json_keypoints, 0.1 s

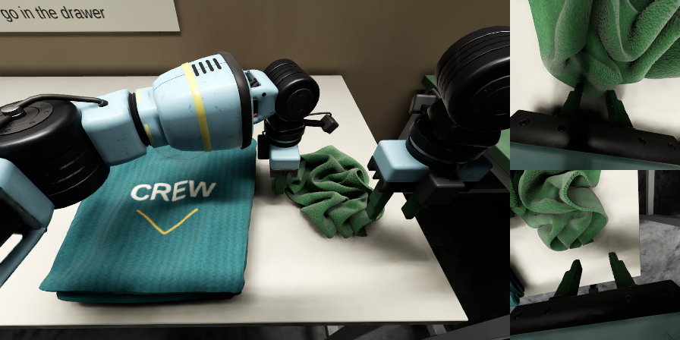R 422 -208 901, -1 0 -100, 1 -100 0, 46. L 548 -50 820, 0 0 -100, -100 -1 0, 38. Base. Head 0 48. Camera 222 0 1213, 67 0 -74, 0 -100 0
{"right": {"points": [423.1, -207.5, 1020.7, 421.6, -175.1, 900.7, 422.2, -240.7, 900.9]}, "left": {"points": [548.0, -49.6, 939.6, 519.1, -49.8, 819.6, 577.3, -49.4, 819.7]}, "base": [0.0, 0.0, 0.000], "head": [0.000, 0.837]}

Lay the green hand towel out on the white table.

{"left": {"points": [547.9, -49.5, 934.6, 520.6, -49.8, 814.6, 575.8, -49.4, 814.7]}, "base": [-0.1, 0.1, 0.000]}
